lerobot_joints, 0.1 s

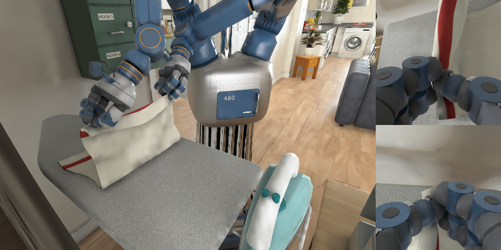R joints 10 37 -15 109 63 -37 36, 517 -470 1059, 40 -63 -66, -74 -65 18, 0, tips 0 -6 111, 16 6 113, -17 10 115. L joints -22 78 48 106 47 -70 -3, 381 -304 1070, 67 -41 -62, -68 -68 -27, 0, tips 0 8 111, 15 -6 113, -16 -11 115. Torso joints 307. Camera 958 -319 1254, -88 11 -46, 15 99 -4
{"right_j1.pos": 10.4, "right_j2.pos": 36.6, "right_j3.pos": -14.8, "right_j4.pos": 109.0, "right_j5.pos": 63.0, "right_j6.pos": -37.2, "right_j7.pos": 36.0, "right_grip.pos": 0, "right_thumb_x.pos": 0.0, "right_thumb_y.pos": -5.8, "right_thumb_z.pos": 111.3, "right_index_x.pos": 15.6, "right_index_y.pos": 6.0, "right_index_z.pos": 113.3, "right_middle_x.pos": -17.0, "right_middle_y.pos": 10.3, "right_middle_z.pos": 115.5, "left_j1.pos": -21.7, "left_j2.pos": 78.4, "left_j3.pos": 48.1, "left_j4.pos": 106.2, "left_j5.pos": 46.8, "left_j6.pos": -70.5, "left_j7.pos": -2.6, "left_grip.pos": 0, "left_thumb_x.pos": 0.0, "left_thumb_y.pos": 7.8, "left_thumb_z.pos": 110.9, "left_index_x.pos": 15.5, "left_index_y.pos": -5.9, "left_index_z.pos": 112.5, "left_middle_x.pos": -15.7, "left_middle_y.pos": -10.5, "left_middle_z.pos": 115.0, "t1.pos": 307.1}

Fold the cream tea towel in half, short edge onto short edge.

{"right_j1.pos": 13.2, "right_j2.pos": 36.4, "right_j3.pos": -14.9, "right_j4.pos": 110.6, "right_j5.pos": 57.5, "right_j6.pos": -36.6, "right_j7.pos": 39.9, "right_grip.pos": 0, "right_thumb_x.pos": 0.0, "right_thumb_y.pos": -1.3, "right_thumb_z.pos": 108.1, "right_index_x.pos": 15.6, "right_index_y.pos": 3.8, "right_index_z.pos": 111.9, "right_middle_x.pos": -15.7, "right_middle_y.pos": 3.5, "right_middle_z.pos": 111.3, "left_j1.pos": -24.7, "left_j2.pos": 80.9, "left_j3.pos": 47.6, "left_j4.pos": 104.1, "left_j5.pos": 46.5, "left_j6.pos": -71.7, "left_j7.pos": -1.3, "left_grip.pos": 0, "left_thumb_x.pos": 0.0, "left_thumb_y.pos": 3.8, "left_thumb_z.pos": 108.0, "left_index_x.pos": 15.4, "left_index_y.pos": -5.2, "left_index_z.pos": 112.4, "left_middle_x.pos": -15.2, "left_middle_y.pos": -4.0, "left_middle_z.pos": 111.2, "t1.pos": 307.1}
